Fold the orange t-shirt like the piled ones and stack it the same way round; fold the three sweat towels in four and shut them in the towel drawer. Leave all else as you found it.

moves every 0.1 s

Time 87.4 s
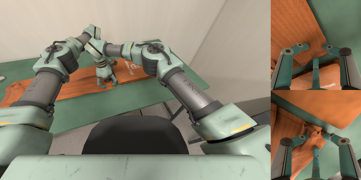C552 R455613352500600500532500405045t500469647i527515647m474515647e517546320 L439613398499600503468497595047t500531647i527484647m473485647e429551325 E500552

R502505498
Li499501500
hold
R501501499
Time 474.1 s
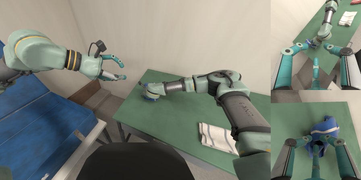C542 R524627384499572569595479524026t500479647i518510647m482511647e585555320 L483551334574553542552496415050t500533647i528484647m472484647e377548294 E500542

R500508508
R500507508
R500506506
R501505505
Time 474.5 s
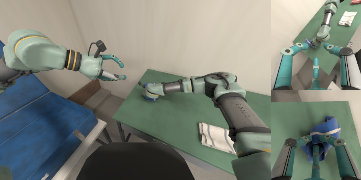C542 R524630387499572569595479524026t500479647i518510647m482511647e584557320 L483551334574553542552496415050t500533647i528484647m472484647e377548294 E500542

hold
hold
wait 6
Rt500505500i495497500m505497500
R501499500
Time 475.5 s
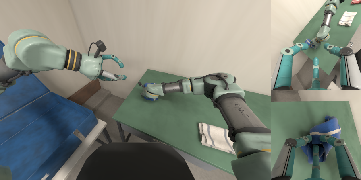C542 R524630387499572569595479524024t500480647i517510647m483510647e583558321 L483551334574553542552496415050t500533647i528484647m472484647e377548294 E500542

Rt500505500i495497500m505497500
Rt500503499i495497498m505497498
Rt500511495i486492492m514492492
Rt500503499i495497498m504498498
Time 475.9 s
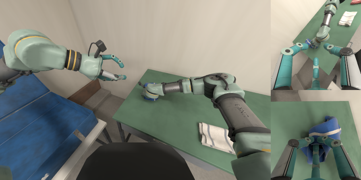C542 R524630388499572569595479524006t500488645i509505645m491505644e583558321 L483551334574553542552496415050t500533647i528484647m472484647e377548294 E500542

Rt500504498i494497497m505497497
R501499499t500506497i490495494m509495495
Ri491496495m508496496
Rt500504498i493497496m507497497
Rt500512494i484492489m516492490
Rt500522486i472485477m527485477
Rt500526481i467482469m532482470
Rt500526481m532483470
hold
hold
hold
R500499499
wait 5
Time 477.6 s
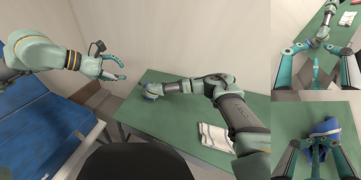C542 R524631388499572569595479524000t500491644i507503644m493503643e583558321 L483551334574553542552496415050t500533647i528484647m472484647e377548294 E500542

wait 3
R501494498
R501489497
R502482496
R501479495
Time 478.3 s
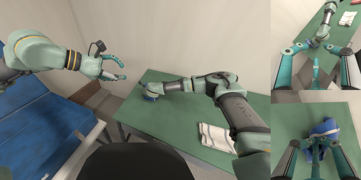C542 R524627387499572570595479524000t500491644i507503644m493503643e584556320 L483551334574553542552496415050t500533647i528484647m472484647e377548294 E500542

R501477494
R501475493
R502476494500500499500
R501477494
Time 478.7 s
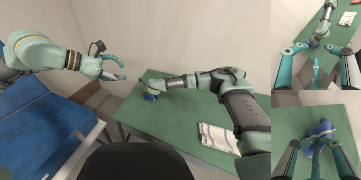C542 R524620385499572570595479524000t500491644i507503644m493503643e585551320 L483551334574553542552496414050t500533647i528484647m472484647e377548294 E500542

R501480495
R501483496
R501489497
hold
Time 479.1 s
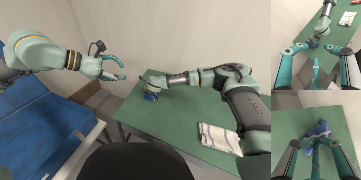C542 R524615384499572569595478524000t500491644i507503644m493503643e586547319 L483551334574553542552496415050t500533647i528484647m472484647e377548294 E500542

hold
hold
hold
R501491498499501502500
R502483497498502504500
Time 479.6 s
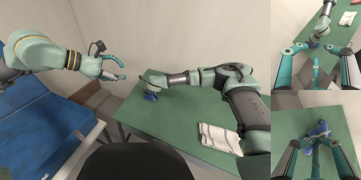C542 R524614384499572569595479523000t500491644i507503643m493503643e586547319 L483551334574553542552496415050t500533647i528484647m472484647e377548294 E500542

R503474497497504505500
R503469497497504505500
R503464497497504505500
R504461497496504505500
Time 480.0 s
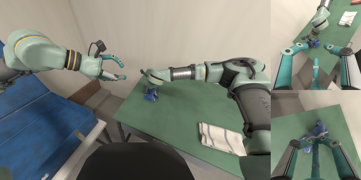C542 R525604384497575567597486520000t500491644i507503643m493503643e589542318 L483551334574553542552496414050t500533647i528484647m472484647e377548294 E500542

R504459496496504505500
R504457496496504505500
R504456496497504505500
R504456496497504506500
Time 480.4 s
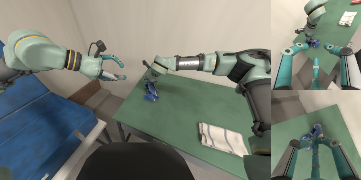C542 R526591383496577564598492516000t500491644i507503643m493502643e591534315 L483551334574553542552496414050t500533647i528484647m472484647e377548294 E500542

R504457495496504506500
R504458495496504506500
R504459495496504505500
R504460494497504505500
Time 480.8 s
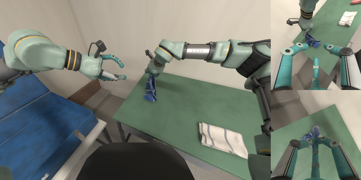C542 R527578381494579560599499512000t500491644i507503643m493502643e593527312 L483551334574553542552496415050t500533647i528484647m472484647e377548294 E500542

R504460493497504505500
R504459492497504505500
R504459491497504505500
R504459490496504505500
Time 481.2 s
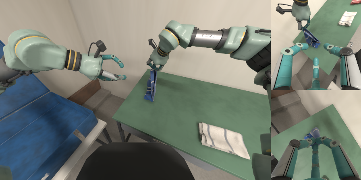C542 R528565379492581558600505507000t500491644i507502643m493502643e594521309 L483551334574553542552496415050t500533647i528484647m472484647e377548294 E500542

R504459489496504505500
R503459489496504505500
R503459488497504505500
R503460488497504506500
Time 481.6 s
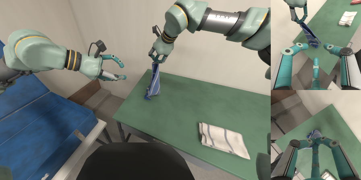C542 R529552376490583555599511502000t500491644i507502643m493502643e594514306 L483551334574553542552496415050t500533647i528484647m472484647e377548294 E500542

R503462487497504506500
R503463487497504505500
R503465487497504505500
R503467488496504505500
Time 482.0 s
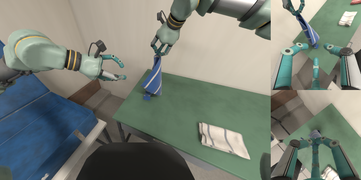C542 R530541372487584553599517497000t500491644i507502643m493502643e594509303 L483551334574553542552496415050t500533647i528484647m472484647e377548294 E500542

R503468488497504504500
R503469487497503504500
R503469486498502503500
R503470485498502503500
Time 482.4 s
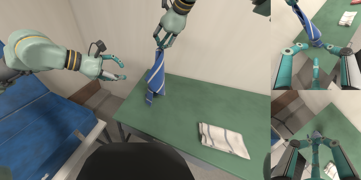C542 R531531368485585550598521493000t500491644i507502643m493502643e594504300 L483551334574553542552496415050t500533647i528484647m472484647e377548294 E500542

R503469485498502503500
R503470484498502503500
R503470484499502503500
R503472483498503503500
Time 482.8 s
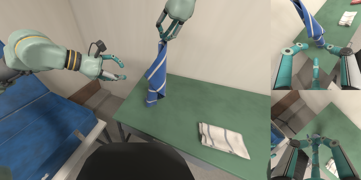C542 R531521363483586549597524491000t500491644i507502643m493502643e593499296 L483551334574553542552496414050t500533647i528484647m472484647e377548294 E500542

R503473484
R503474484498502503500
R502476485498502503500
R502477486498502503500
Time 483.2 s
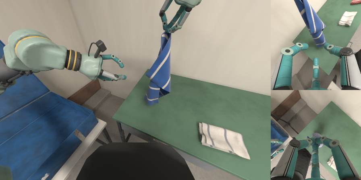C542 R532513359482586547595527487000t500491644i507502643m493502643e592495293 L483551334574553542552496414050t500533647i528484647m472484647e377548294 E500542

R502479487498502503500
R502481488498502503500
R502484489498502503500
R502487491499502502500
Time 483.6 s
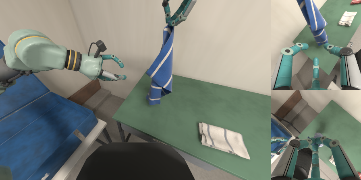C542 R533508355480587546594530485000t500491644i507501643m493503643e592492290 L483551334574553542552496415050t500533647i528484647m472484647e377548294 E500542

R501491494499502502500
hold
hold
hold
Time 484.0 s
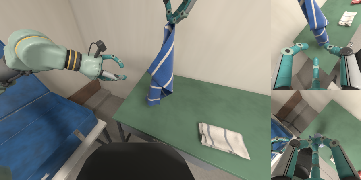C542 R533506355480587546594531483000t500491644i507501643m493503643e591492290 L483551334574553542552496415050t500533647i528484647m472484647e377548294 E500542

hold
hold
hold
hold
